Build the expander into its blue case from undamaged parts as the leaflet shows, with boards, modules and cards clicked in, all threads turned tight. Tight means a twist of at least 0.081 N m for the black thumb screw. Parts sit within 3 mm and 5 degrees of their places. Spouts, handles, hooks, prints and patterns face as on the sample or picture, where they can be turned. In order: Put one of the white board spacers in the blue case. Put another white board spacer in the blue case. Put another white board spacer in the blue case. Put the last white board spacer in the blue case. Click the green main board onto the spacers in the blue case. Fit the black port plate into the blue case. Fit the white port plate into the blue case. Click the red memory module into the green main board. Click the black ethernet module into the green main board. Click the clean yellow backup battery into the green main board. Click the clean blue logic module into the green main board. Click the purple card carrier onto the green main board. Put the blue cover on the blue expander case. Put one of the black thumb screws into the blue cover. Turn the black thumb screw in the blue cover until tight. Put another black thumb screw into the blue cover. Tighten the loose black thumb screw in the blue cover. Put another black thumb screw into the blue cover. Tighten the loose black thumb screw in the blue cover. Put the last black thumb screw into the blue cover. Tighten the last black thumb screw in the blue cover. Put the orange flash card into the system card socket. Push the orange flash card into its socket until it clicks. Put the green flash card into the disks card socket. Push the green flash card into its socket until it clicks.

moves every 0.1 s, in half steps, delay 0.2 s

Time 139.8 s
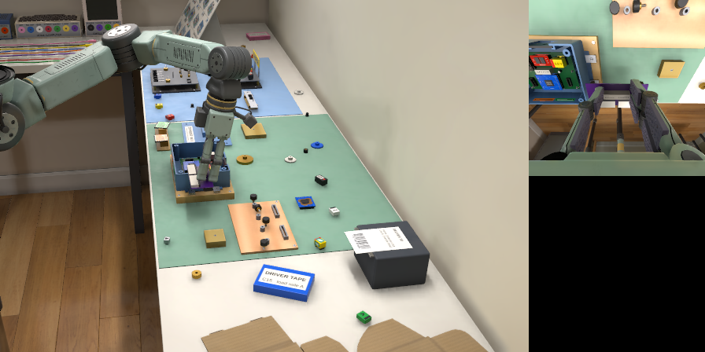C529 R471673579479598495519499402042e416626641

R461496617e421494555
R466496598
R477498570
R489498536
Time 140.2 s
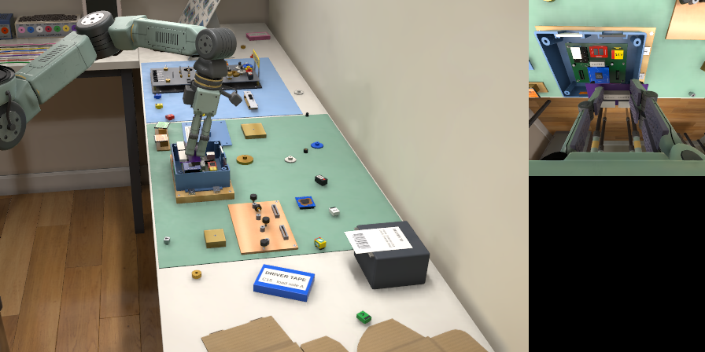C529 R462672604478598495519499402042e399624653

hold
R500500500
hold
hold
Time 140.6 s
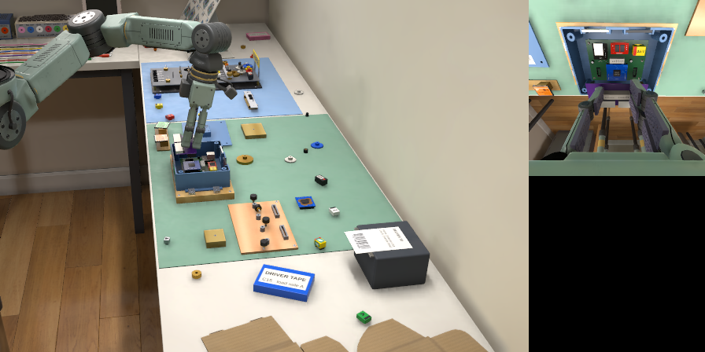C529 R461672608478597496519500402042e396624654

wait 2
R500520500
R500538500500502500500
R500548500
R500546500
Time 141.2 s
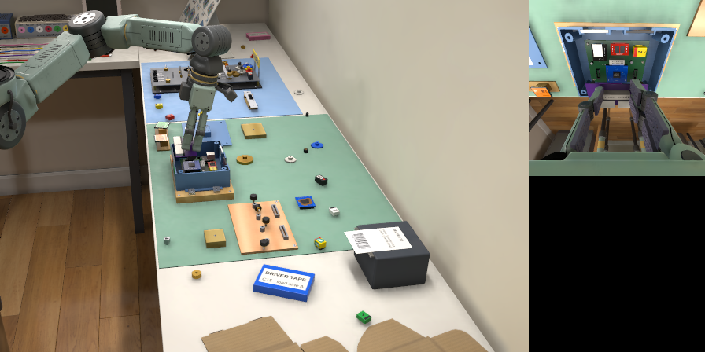C529 R461678609478597496518500402042e396626655

R500530500
hold
hold
hold
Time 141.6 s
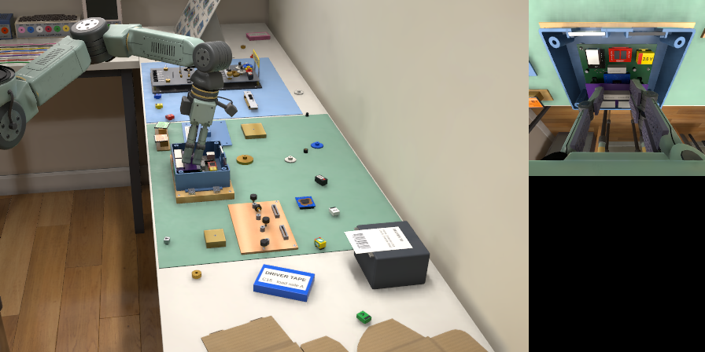C529 R461683608478597496518500402042e396629656

hold
R500506500
R500514500
hold
R500504500
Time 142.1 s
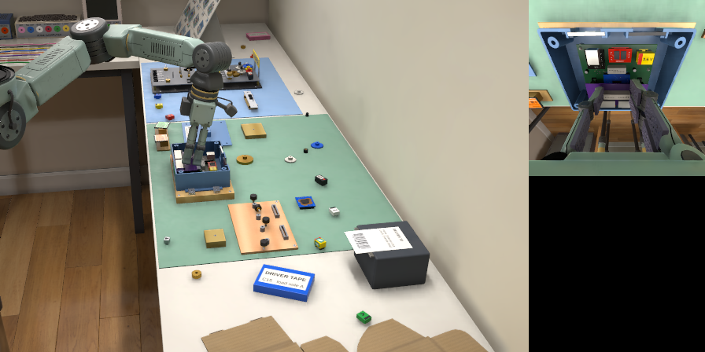C529 R461684608478597496518500402042e396630656

R500502500501500502500
hold
R500502500500500500500
R500508500
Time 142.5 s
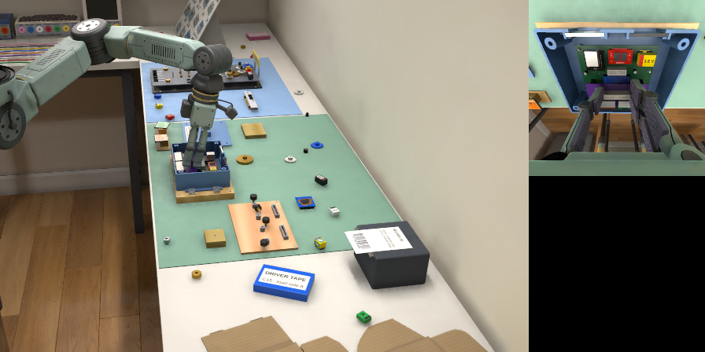C529 R461685608477597496519500402042e397630656

R500516500
R500518500
hold
hold
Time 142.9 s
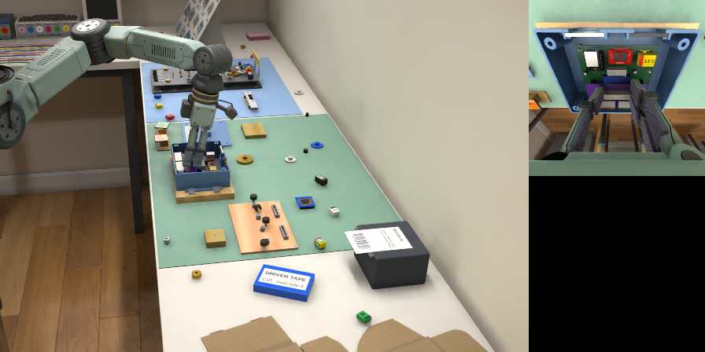C529 R461685608478597496519500402042e397630656

R500522500
R500526500
R500528500
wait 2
R500532500
R500536500
R500536500
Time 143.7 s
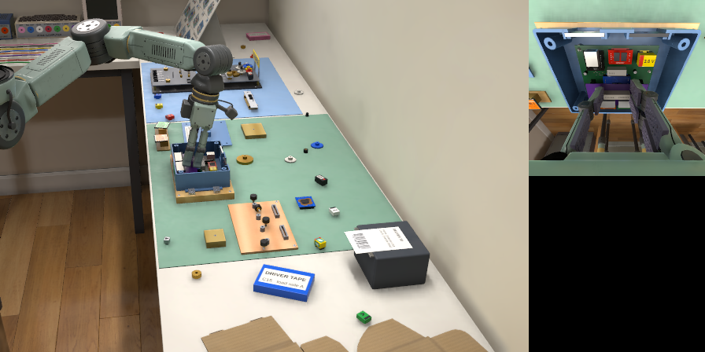C529 R461685608477597496519500402042e397630656

hold
R500536500
hold
R500532500
R500518500
R500502500
R500498500
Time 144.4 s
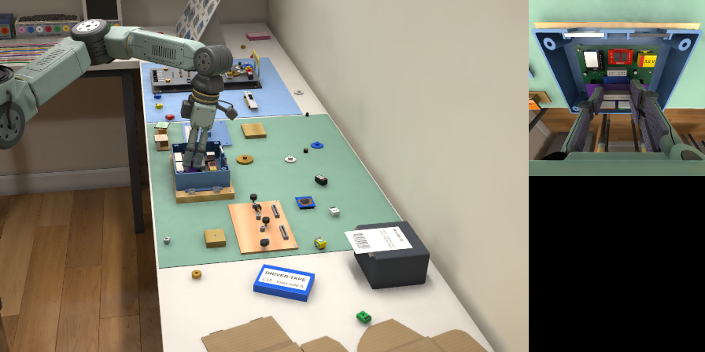C529 R461685608477597496519500402042e397630656

hold
hold
R500498500502500499510
R500498500502500499505
hold
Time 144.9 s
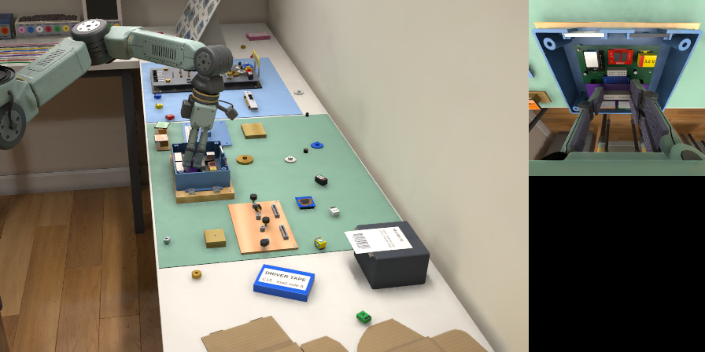C529 R461685609477597496519500402043e397630656

R500500500
hold
hold
R501480504
R501464514499500498520
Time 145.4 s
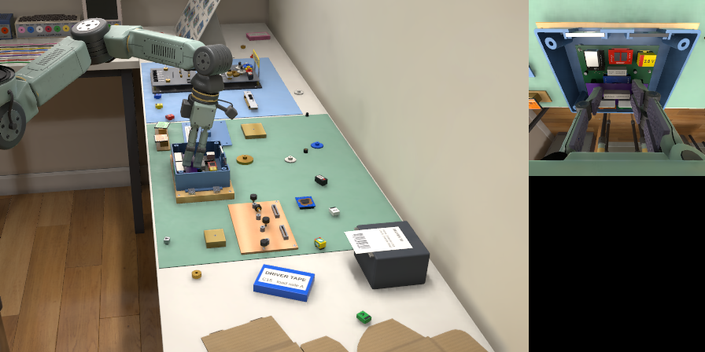C529 R461684609477597496519501402047e397629656

R502466556501500494500
R505480599501500492500
R507492622502502489500e443488521
R509500631502502486500e440484517
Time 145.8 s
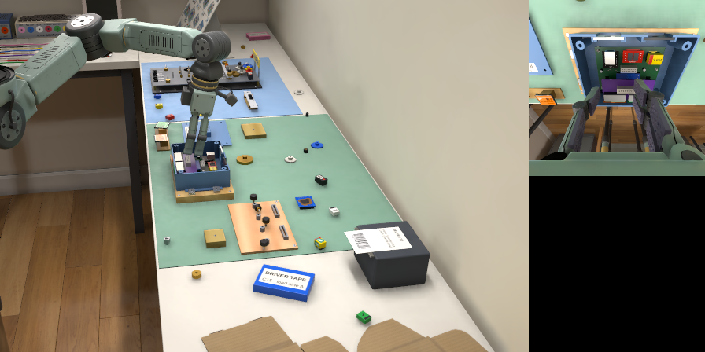C529 R462678620481598497519500402062e391627658

R507504632502502486500
R507508632503500488500
R508514630505500486500
R508516627505502486500
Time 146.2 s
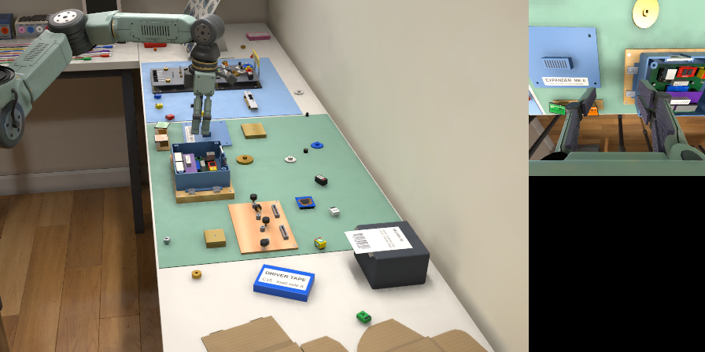C529 R463678649491600497518499402067e380627662

R505516606504502489500
R505512579503500490500
R504506542
hold
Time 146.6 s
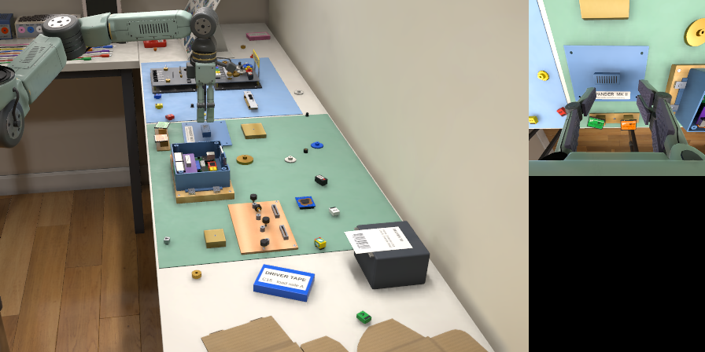C529 R464681673500600499517499402067e376630664

R502502499
hold
hold
hold
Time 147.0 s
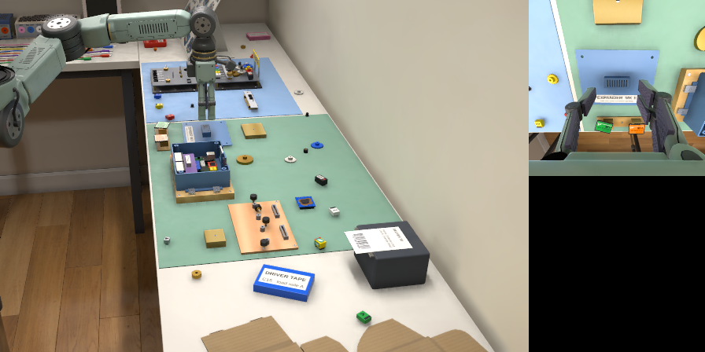C529 R465682674500600500517500401067e375631664

R502524499500502500500
R502548499
R500552500
R501540502
R500530500
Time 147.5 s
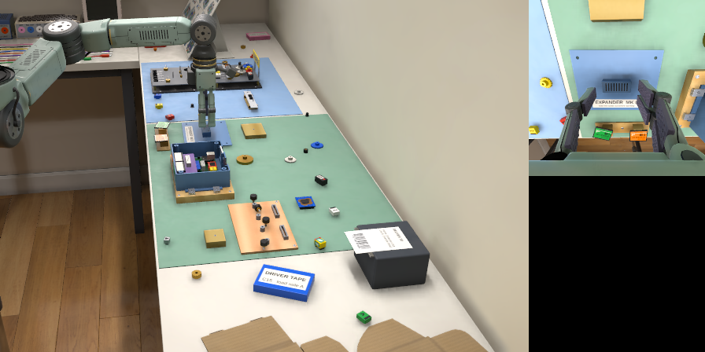C529 R465689674500600500516500401067e375634665

R500526500
R500516500
hold
hold
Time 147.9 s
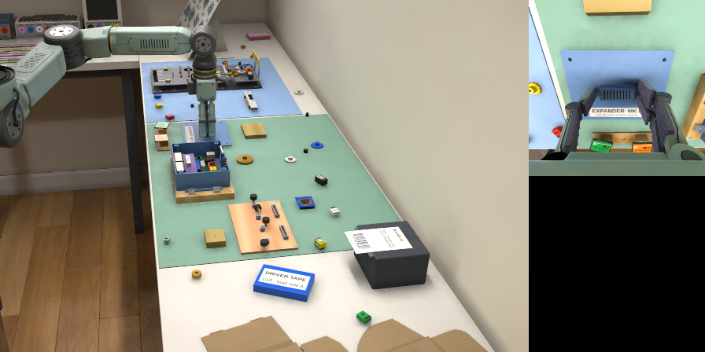C529 R465695674500600500516500401067e375637665

R500500500500500500480
hold
hold
hold
hold
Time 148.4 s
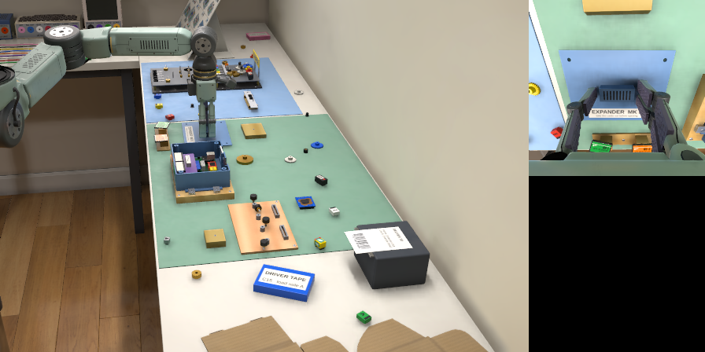C529 R465695674500600500516500401058e375637665

hold
hold
R500500500500500500490
hold
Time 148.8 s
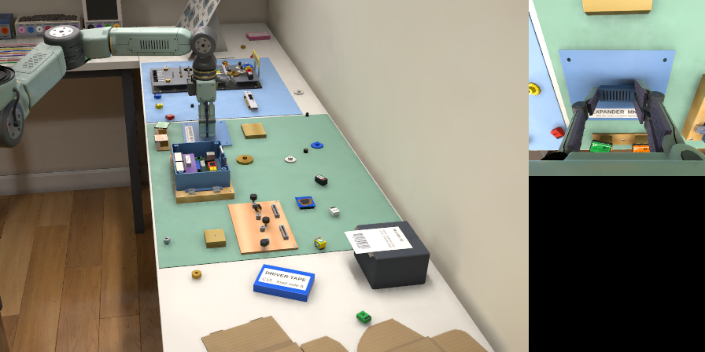C529 R465695674500600500516500401055e375637665

hold
hold
hold
R500480500
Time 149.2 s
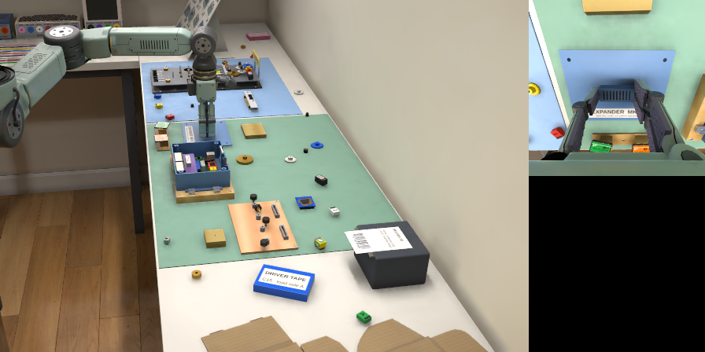C529 R465695674500600500516500401054e375637665

R500460497
R500442480
R501432454
R501434424
R501446399
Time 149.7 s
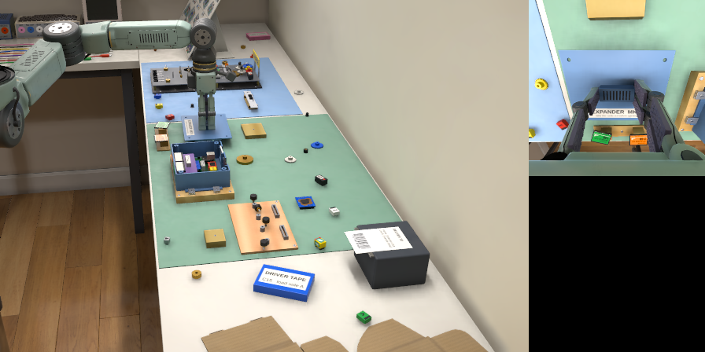C529 R465686671500600500516500401054e375631664

R502466386
R504484379498498501500
R503494378
R503498378
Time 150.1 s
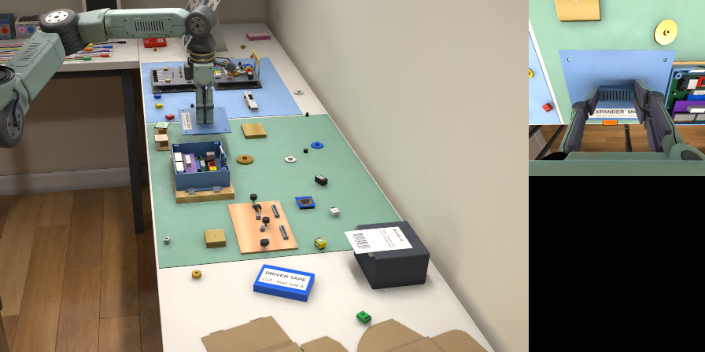C529 R465676649500600501516501401054e377624662

R501498379
R502498383498498501500
R501500402
R501500429
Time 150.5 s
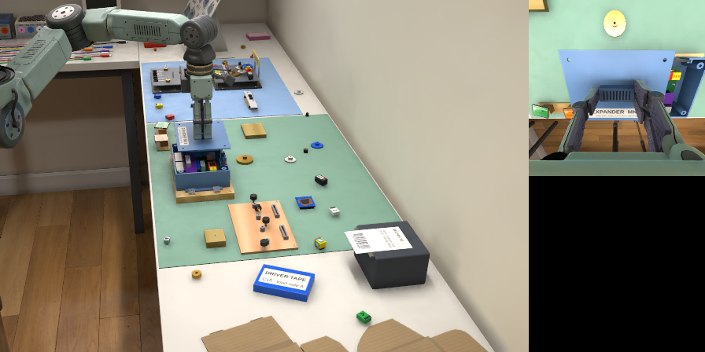C529 R466675619499600500518500402054e385621658

R501500464499500498500
R502500489
hold
hold
